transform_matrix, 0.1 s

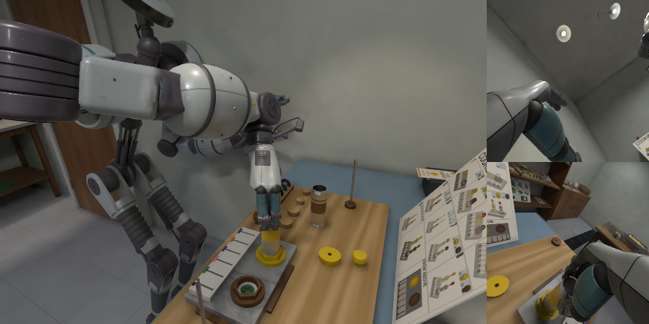R 645 -194 160, 1 1 -100, 40 -92 -1, 35, tips 22 29 153, 34 85 154, 9 85 154. L 477 313 249, 100 -1 -2, -2 9 -100, 119, tips 21 14 152, 30 -130 154, 6 -130 154. Base. Camera 876 -690 543, -47 79 -40, 87 49 -5
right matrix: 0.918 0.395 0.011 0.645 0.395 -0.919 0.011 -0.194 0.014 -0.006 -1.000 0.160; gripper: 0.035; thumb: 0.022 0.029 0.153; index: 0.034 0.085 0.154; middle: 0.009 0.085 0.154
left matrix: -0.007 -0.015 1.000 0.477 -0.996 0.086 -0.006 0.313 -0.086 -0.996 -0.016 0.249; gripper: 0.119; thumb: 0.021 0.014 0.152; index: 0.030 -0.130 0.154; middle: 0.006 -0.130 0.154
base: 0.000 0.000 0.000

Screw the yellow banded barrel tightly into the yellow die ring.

right matrix: 0.997 0.078 0.005 0.646 0.078 -0.997 -0.005 -0.194 0.004 0.005 -1.000 0.162; gripper: 0.021; thumb: 0.024 0.049 0.148; index: 0.032 0.075 0.152; middle: 0.009 0.077 0.152
left matrix: -0.009 -0.016 1.000 0.477 -0.996 0.087 -0.007 0.313 -0.087 -0.996 -0.016 0.249; thumb: 0.021 0.013 0.152
